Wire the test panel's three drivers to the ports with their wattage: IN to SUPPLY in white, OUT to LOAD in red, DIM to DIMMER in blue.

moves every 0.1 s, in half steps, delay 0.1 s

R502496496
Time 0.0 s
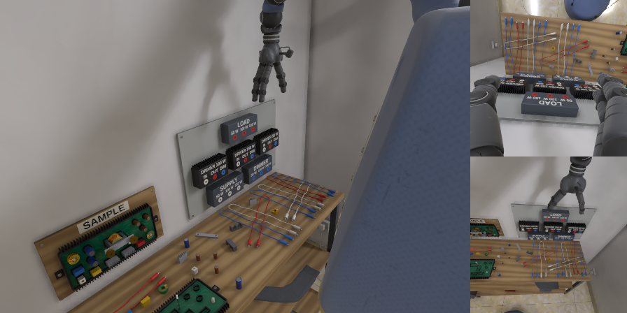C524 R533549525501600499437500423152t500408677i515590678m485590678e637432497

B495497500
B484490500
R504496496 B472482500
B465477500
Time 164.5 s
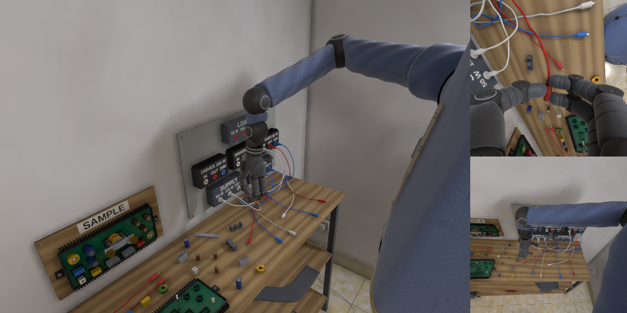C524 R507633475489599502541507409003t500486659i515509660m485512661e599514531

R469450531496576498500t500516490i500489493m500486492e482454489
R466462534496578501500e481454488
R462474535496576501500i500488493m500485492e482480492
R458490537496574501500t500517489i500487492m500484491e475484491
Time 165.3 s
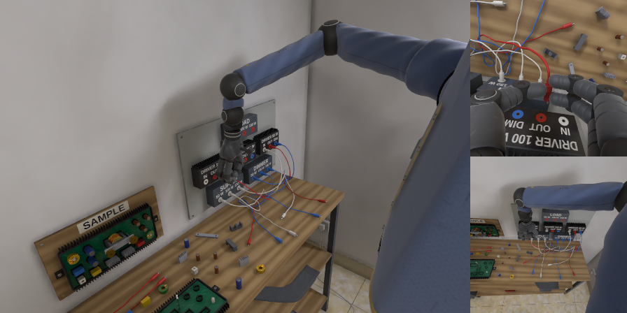C524 R490625492493600506441500419003t500486659i515509660m485512661e589502527

R466512526501512501500t500519487i500485491m500482490e480518496
R475508517e487510498
R487504509t500521486i500484490m500481489
R496500501
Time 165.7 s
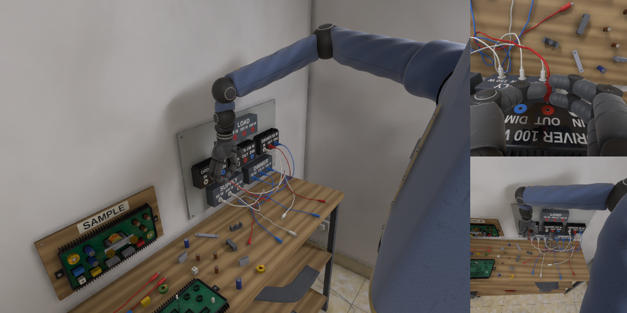C524 R483628498493600506434500425003t500486659i515509661m485512661e585505526

hold
Rt500522485i500483489m500480488
hold
Rt500523484i500482488m500479487
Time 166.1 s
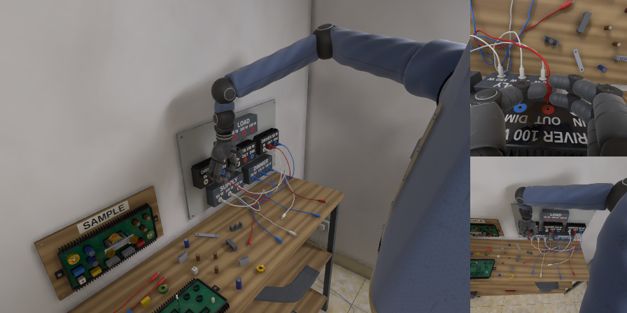C524 R483628498493599507434500425002t500486660i515509661m485512661e584505526

hold
hold
R496496498499500499500
R493498501
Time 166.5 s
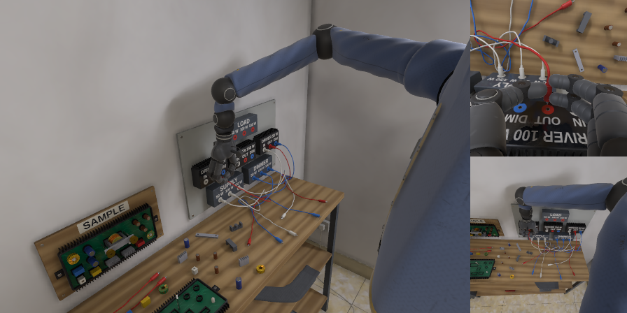C524 R483628498493600506434500425002t500486660i515509661m485512661e584505525

R491498503499500499500
R491498503499500499500
R491498503499500499500
R491498503499500499500
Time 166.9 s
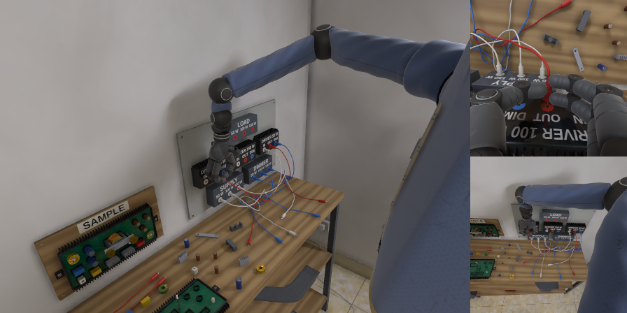C524 R481629499494600505434500425002t500486660i515509661m485512661e583505525

R491496503
R491496505
R493496504
R493496504
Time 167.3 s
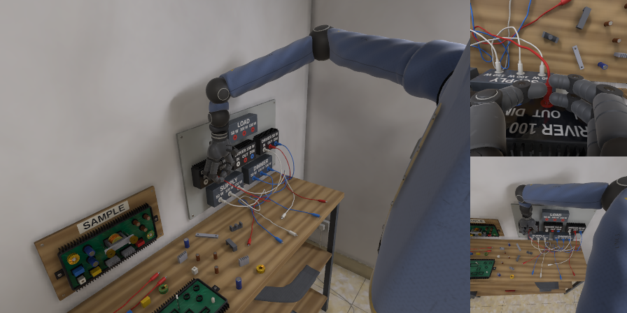C524 R479629501495600504434500425002t500486660i515509661m485512661e581506524

R490496507
R486494508
R484494509
R486492508t500523482i500481487m500478486
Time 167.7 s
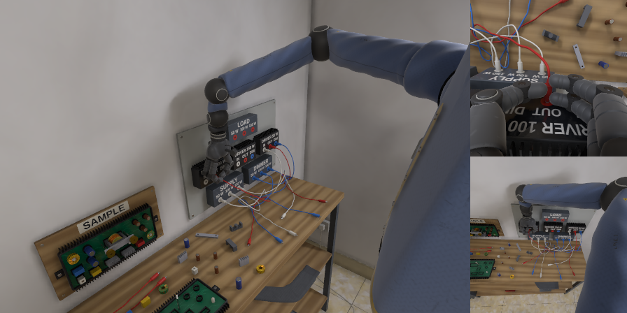C524 R478629502495600504434500424002t500486660i515509661m485512662e580506524

R488492508
R484492509
R481492512
R478492515
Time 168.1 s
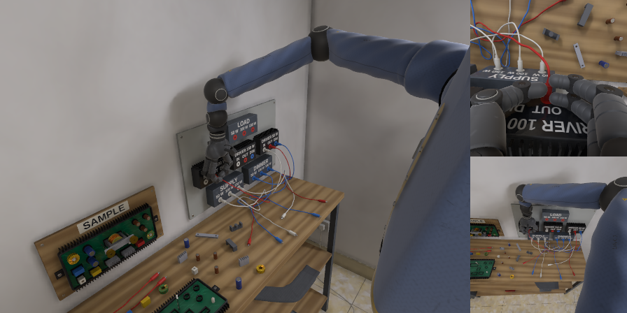C524 R478629502495600504435500424002t500486660i515509661m485512662e579506524

R499500499500500500500
hold
hold
hold
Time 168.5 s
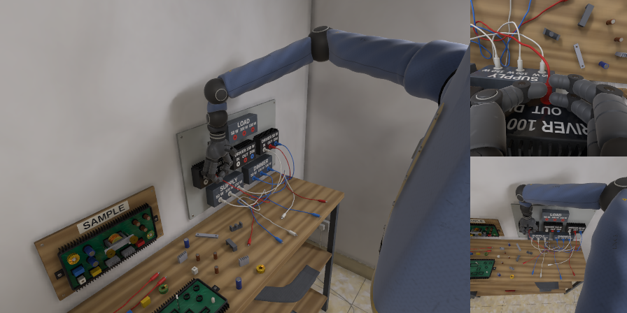C524 R478629502495600504436500423002t500486660i515509661m485512661e580507524

hold
hold
R500496497500500500500
hold
hold
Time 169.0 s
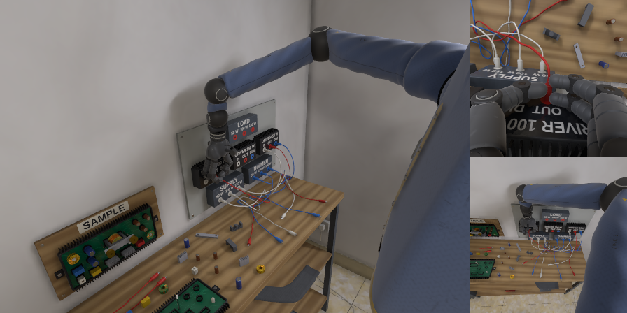C524 R478629502494600504436500423002t500486660i515509661m485512662e580507524

hold
R502496496500500500500
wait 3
Rt500523483
Rt500520485i500484489m500481488
Rt500510492i500494494m500491494
Rt500499497i500504498m500501497
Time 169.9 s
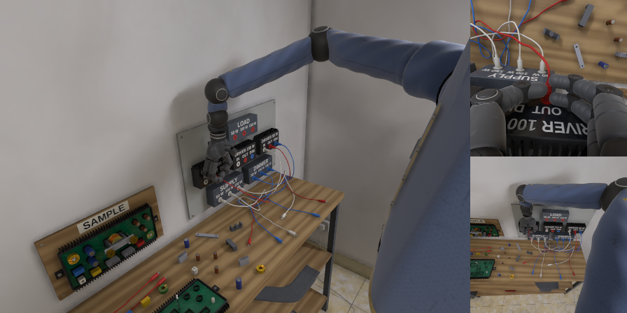C524 R478629502494600504437500423002t500486660i515509661m485512662e581507524

Rt500495499i500507499m500505499
Rt500495499i500508500m500505499
Rt500495501i500506501m500505500
Rt500498500i500502500m500502500
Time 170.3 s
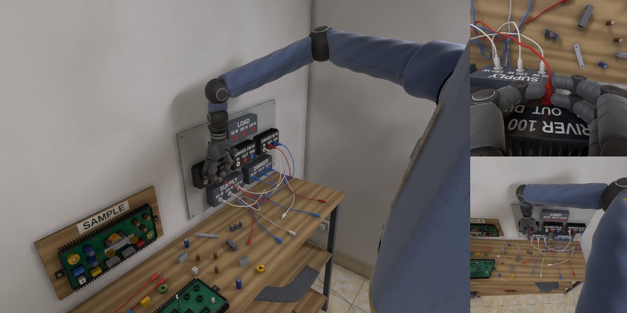C524 R478629502494600504437500423012t500482658i515516660m485516660e581506524

Rt500500501
R502492496500502500500t500501500m500499500
R506482492
R517472487500498500500
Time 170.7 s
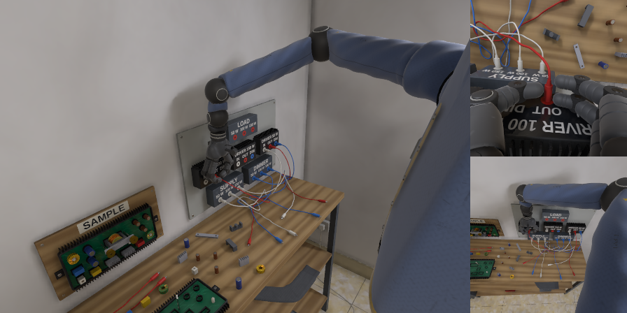C524 R478629502494600504436500423014t500481659i515517660m485518660e581506524

R530466480500490500500
R548462478497476500500
R559464478496462501500
R571468486494452503500e581482520
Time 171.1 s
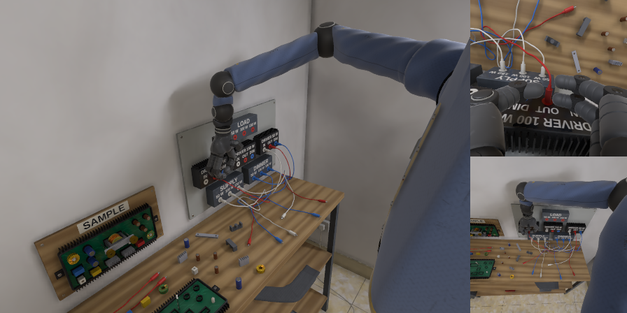C524 R484622499493600503443499418013t500482659i515517660m485517660e588503526

R584472493493444501500
R591476501492438500500
R593482509492438500500
R594488516490438498500e593498512
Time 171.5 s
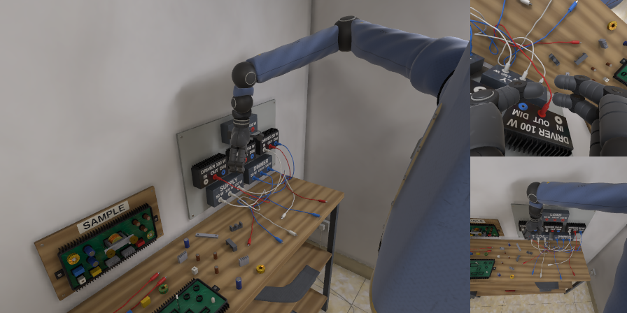C524 R501617497491600496480494402013t500482659i515517660m485517660e607499530

R594494522492438497500e586498508
R591500528492440497500e575502504
R592506532493442495500
R592510535493442495500
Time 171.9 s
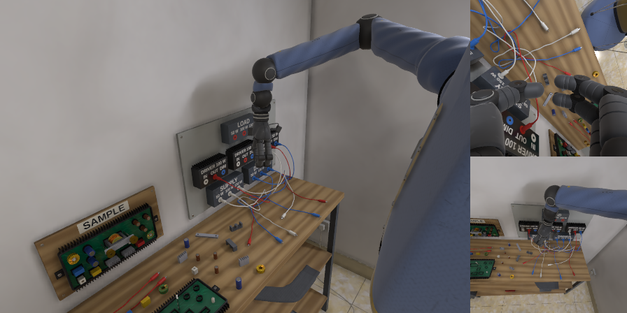C524 R524616503497599485531487406013t500482659i515517660m485517660e631499532

R589516535495444494500
R582520533495448494500e534504498
R570524528496454493500
R556526519497460494500
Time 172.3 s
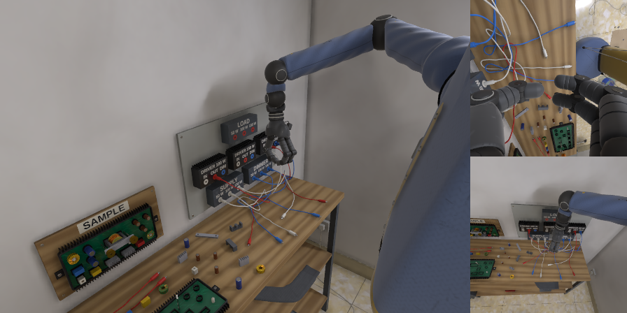C524 R543620510506598481565482427013t500482659i515517660m485517660e640500532

R542528510499468496500
R530526503500476497500
R519520496500484497500
R510512493500492497500
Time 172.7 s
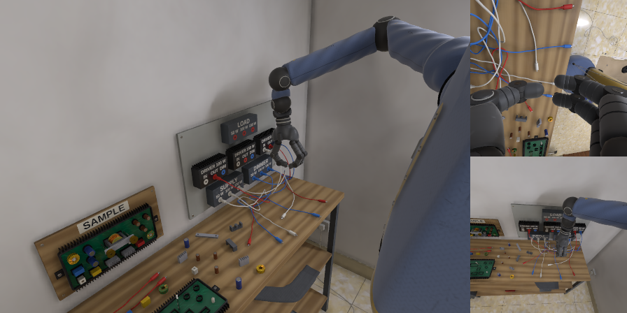C524 R552626513512598481579479443013t500482659i515517660m485517660e641502533

hold
hold
hold
hold
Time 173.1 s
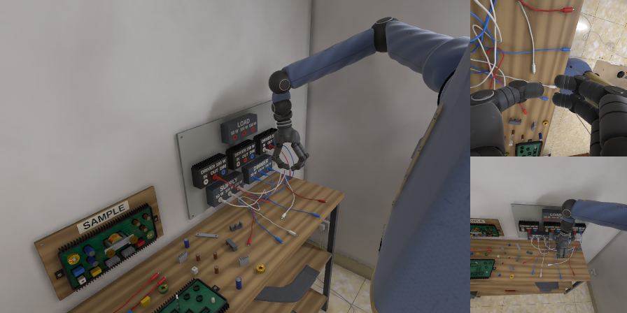C524 R552627512513597482580479445013t500482659i515517660m485517660e641502533

R499508496
R497522494
R496534496500498500500
R495542494e481516504
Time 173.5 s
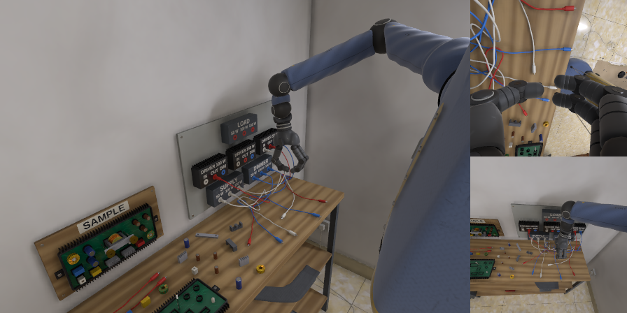C524 R552632512514597482581478445013t500482659i515517660m485517660e639504533

R493552490
R492558488
R490570490501498501500
R489578488e470540506
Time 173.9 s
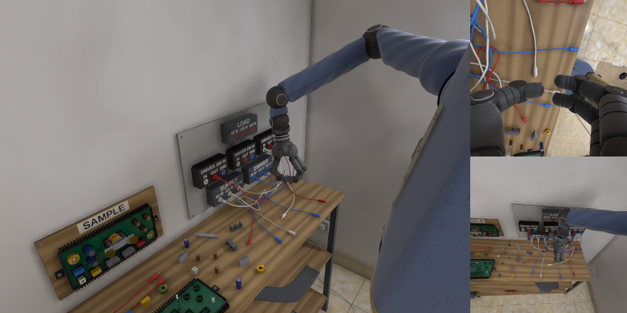C524 R550643511514597482581478446013t500482659i515517660m485517660e635508534

R488586487501496501500e464540506
R488586487e463546504
R488580490500498503500e481568504
R489572488500498503500e490572504
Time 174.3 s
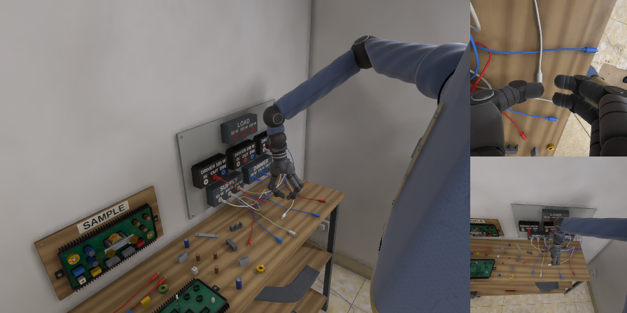C524 R548662509514597482582478448013t500482659i515517660m485517660e626517535

R493564490
R492552491
R496544493
R497532494
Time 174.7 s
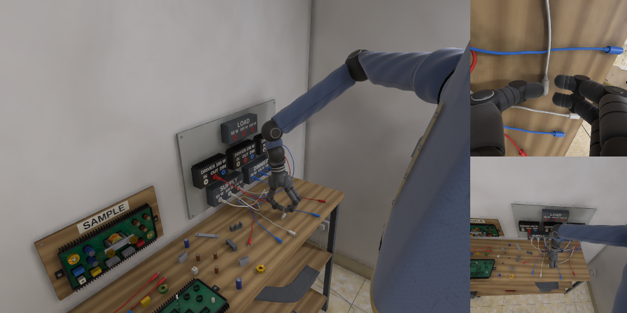C524 R546676507514597482583479448013t500482659i515517660m485517660e622529535

R499522496
R500514497
R500506497
hold
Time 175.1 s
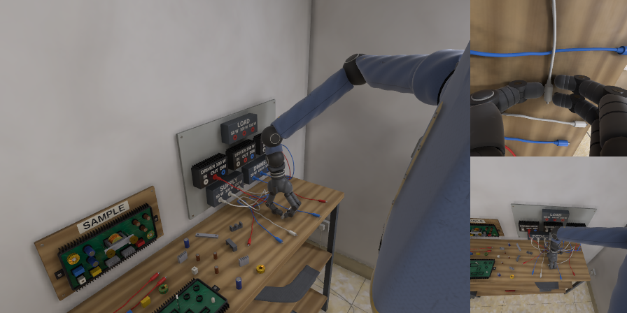C524 R546681507513597482583479448013t500482658i515517660m485517660e620532535

hold
Rt500503500i500496500m500496500
Rt500504500i500495500m500495500
Rm500495500
Rt500504500i500495500m500501500
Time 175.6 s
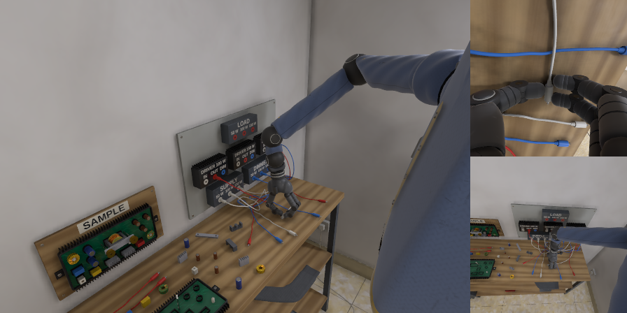C524 R545681507513598482583479448008t500484658i515515660m485514660e620532535

Rt500498500i500495500m500501500
Rt500498500i500495500
Rt500502499i500498499m500496499
hold
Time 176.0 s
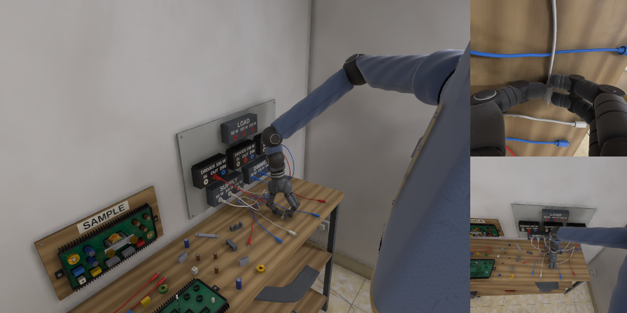C524 R545681507513597482583479448006t500484658i515509660m485515660e620532535

R500496497
R500486497t500503499
R500472497t500504498i500498499
R499452499500504500500m500496499e508474503
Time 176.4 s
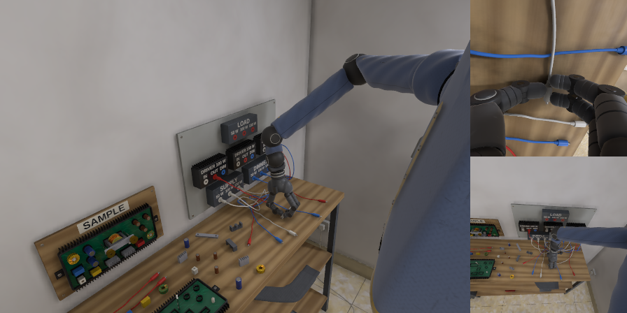C524 R545680507513597482583479448004t500485659i515510660m485513660e621531535

R494436500500508500500t500505497m500496498
R489416502501518501500
R487404501503530503500t500506497i500496498m500495497
R483392505503540503500
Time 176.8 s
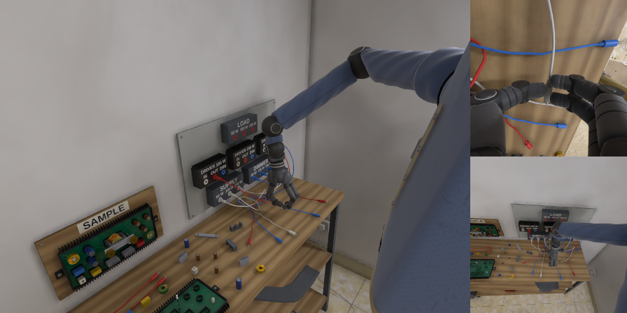C524 R544668507511598482579480442004t500485659i515510660m485513660e625525535

R477388505503548503500e548462499
R472390505504556504500t500507496i500495497m500493497e544460497
R467394506505562506500e543468496
R463406507505568506500t500508495i500494497e531474496
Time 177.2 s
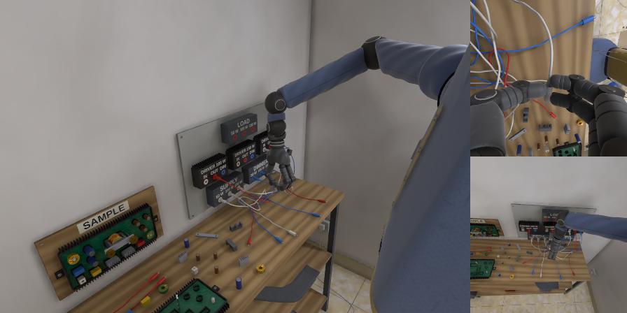C524 R539645509502598482554484418004t500486659i515510660m485513660e636517535

R460420507507572505500
R454434510508576503500t500509495m500492496
R451450512510578502500
R446468518508578500500t500510494i500493496m500491495e463490501
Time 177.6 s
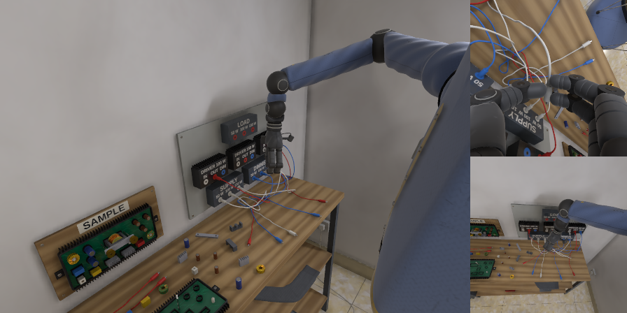C524 R530627512491599490505491401004t500486659i515510660m485513661e640512534

R441484522508576500500e443492501
R441500527510570499500t500511493i500492495m500490495e432500500
R445512532509558497500e428506499
R451516532506540500500e441510498
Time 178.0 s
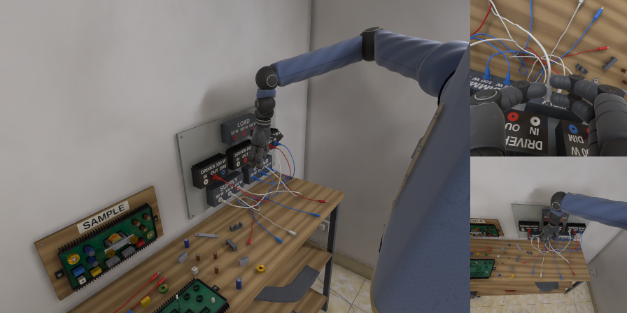C524 R516624519490599504446498416004t500486659i515510660m485513661e624510534

R456516529503524500500t500513492i500491494m500489494
R469512523503510500500
R480508516
R490502507t500514491i500489494m500488493
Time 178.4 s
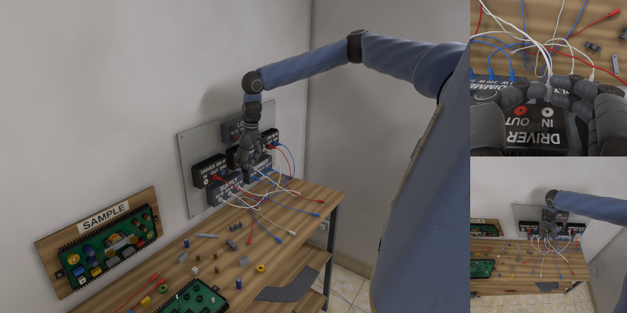C524 R509628525492599507434500425003t500486659i515510660m485513661e617511534

hold
hold
Rt500515490i500488493m500486493
hold
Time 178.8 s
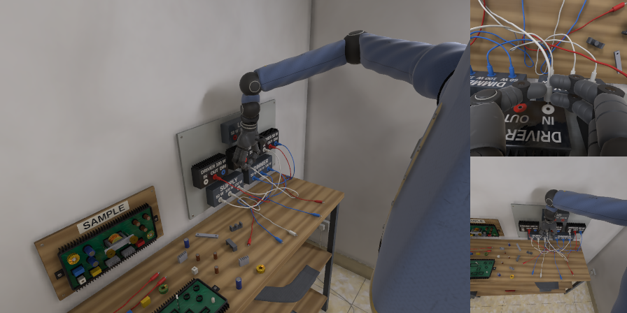C524 R507629526492599508434500425003t500486659i515510660m485513661e616512534

Rt500516489m500486492
hold
Rt500517489i500487492m500485492
R496498498
R493498501t500518488i500486492m500484491
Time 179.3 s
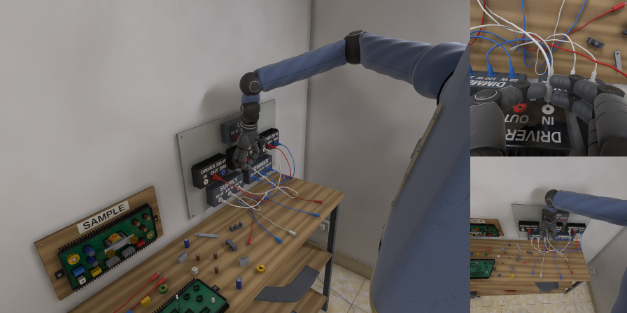C524 R507629526492599508434500425003t500486659i515510660m485513661e616512534

R493498501500498500500
R493498501t500519487i500485491m500483490
R493498501
R493498501t500520486i500484490m500482490
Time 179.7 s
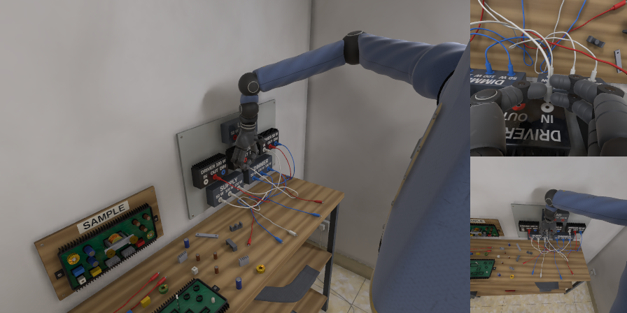C524 R506629527492599507435500424003t500486659i515510660m485513661e615512534

R493496501
R493496504500498500500
R493494504t500521485i500483489m500481489
R491494503
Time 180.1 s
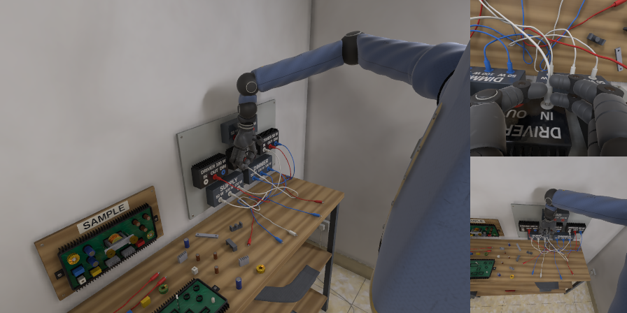C524 R504629528492599507435500424002t500487659i515510660m485513661e613512533

R488492505
R486492508t500522484i500482488m500480488
R483492511
R481492512
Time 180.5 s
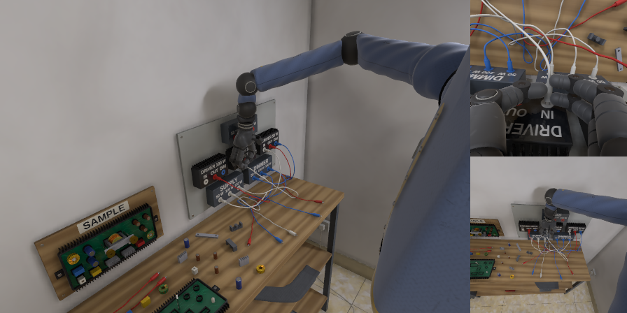C524 R503629529492599507435500424002t500487659i515510661m485513661e612513533

R483492511
R487490507
R484490509
R481490512e490496498
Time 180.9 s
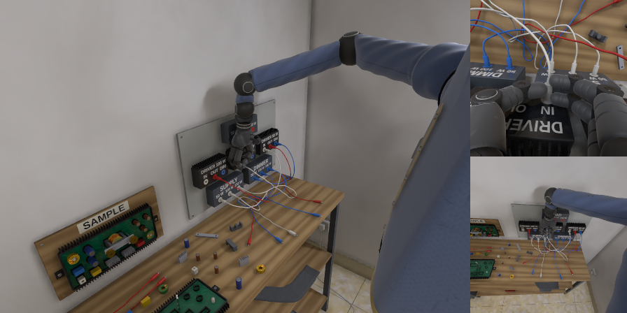C524 R502629530492599507436500423002t500487659i515510661m485513661e610513533

R481490512e493494498
R499498499500500500500e500504500
hold
hold
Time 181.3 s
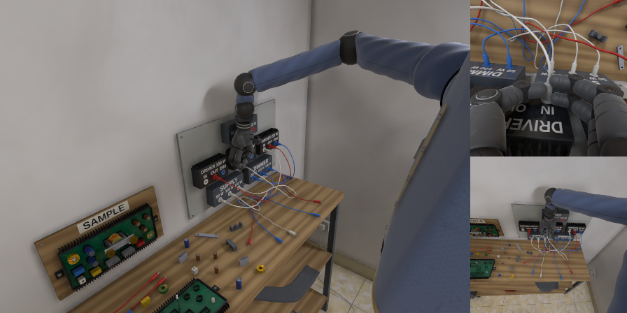C524 R502629530492599507436500423002t500487659i515510661m485513661e610512533

hold
hold
hold
R500496497500500500500
hold
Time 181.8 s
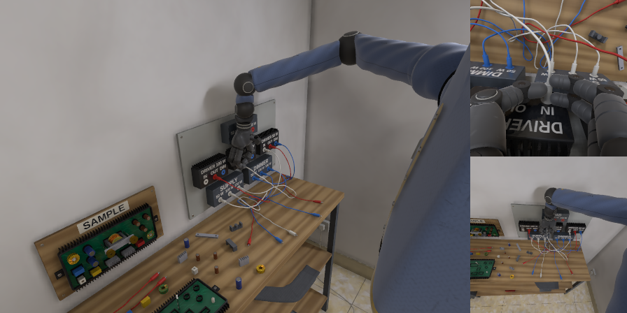C524 R502630530492599507436500423002t500487659i515510661m485513661e611512533

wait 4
R502496496
hold
hold
Rt500522484i500483489m500481488
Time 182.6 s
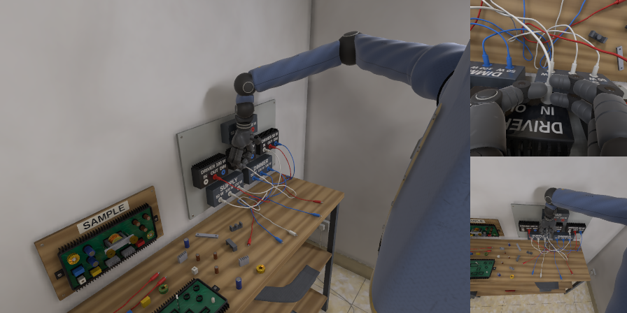C524 R502629530492599507437500423002t500487659i515510661m485513661e611512533

Rt500514490i500490493m500488492
Rt500501497i500501498m500499497
Rt500495499i500507499m500504499
Rt500495499i500508500m500505499
Rt500495500
Rt500498500i500503500m500503500
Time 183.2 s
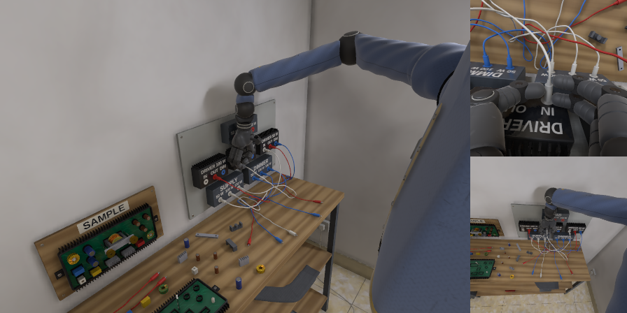C524 R502629530492599507437500423011t500482658i515516660m485516660e611512533

Rm500502500
R502494496i500499500
R506484492500502500500
R515476486500496500500
R526472478500484500500m500499500
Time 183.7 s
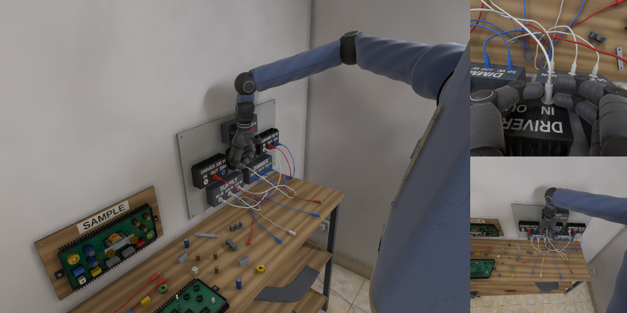C524 R503628530492599507436500423014t500481658i515517660m485518660e612512533

R536474474499468501500
R545476472497450500500
R549480471496436498500e558490504
R553486472494426500500e555490501
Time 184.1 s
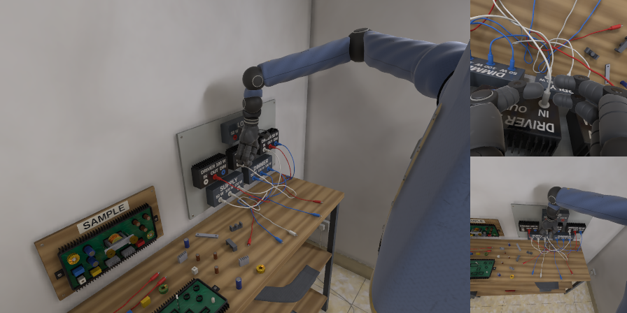C524 R510623525490599504456499410014t500481658i515517660m485518660e621510534

R556488472493422498500
R560492474494420497500
R560494474494418497500
R560498477494420497500e530492497
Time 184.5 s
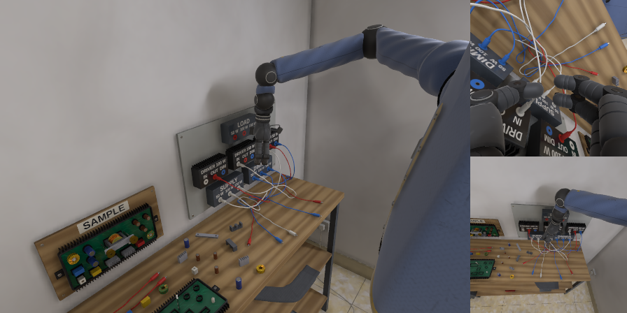C524 R524621519492599493519495402014t500481658i515517660m485517660e635508534

R559500478495420494500
R560502480495420494500
R562504481497420494500
R563508480497420494500e509490497
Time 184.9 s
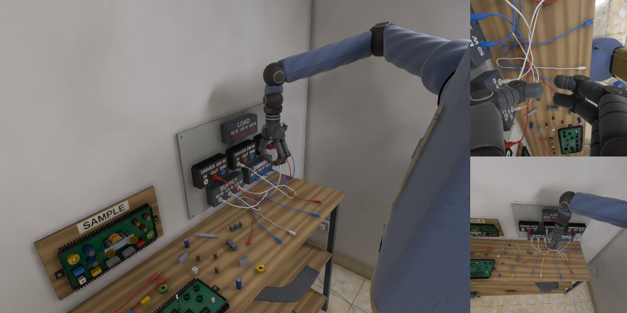C524 R537622514500599487571491430014t500481658i515517660m485517660e641506533

R563510480499420493500
R563512483499420493500
R563516483500420492500
R563520483500420492500e503498500
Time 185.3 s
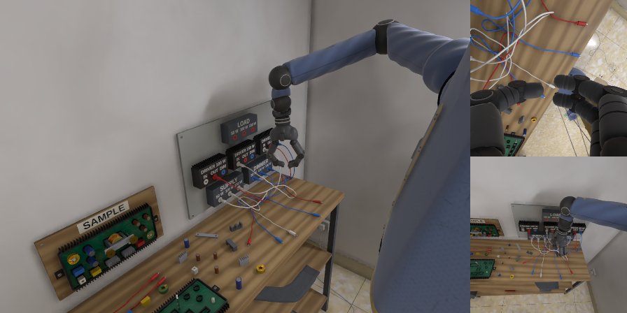C524 R549624511510599489596488476014t500481658i515517660m485517660e642504533

R564524484502420493500e503492497
R561528484502422493500e499478496
R559530484503424494500e502482496
R554534485503430494500e504500499
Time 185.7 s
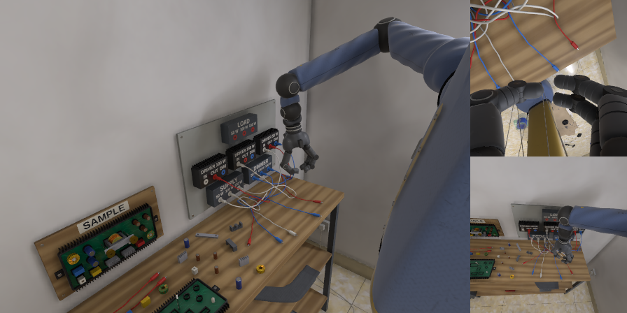C524 R563630509518598498593484534014t500481658i515517660m485517660e643502532

R546536485503440494500
R536534486503450497500
R525530488501462499500
R515524489501474499500
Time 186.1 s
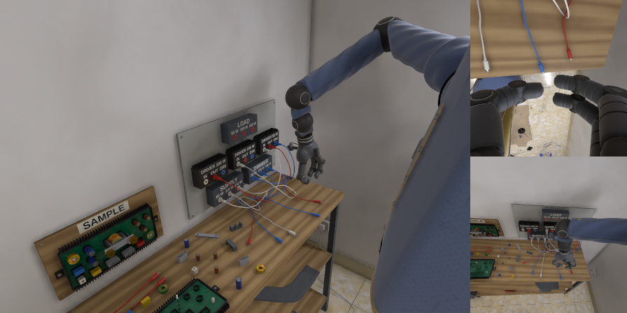C524 R574639506519598510564480574014t500481658i515517660m485517660e644504533

R509516492501484499500
hold
R502498496
hold
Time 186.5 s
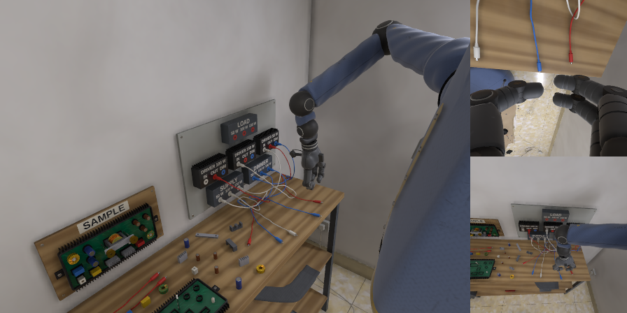C524 R576642505519598512556479580014t500481658i515517660m485517660e644505533

hold
R500510497
R500524497
R502538496500498500500e493518504
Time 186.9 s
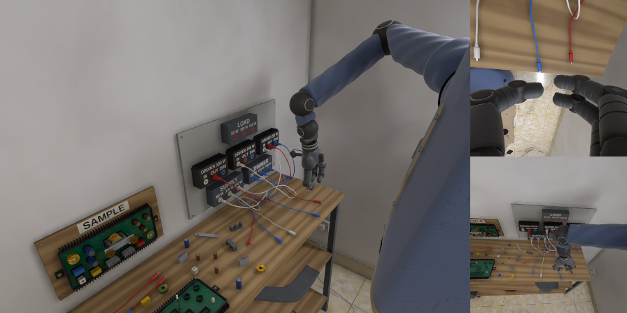C524 R576643505519598512557479580014t500481658i515517660m485517660e643506533

R502546496501494501500
R502556496501492501500
R503566494500490500500e498554507
R505572493500490500500e500572506
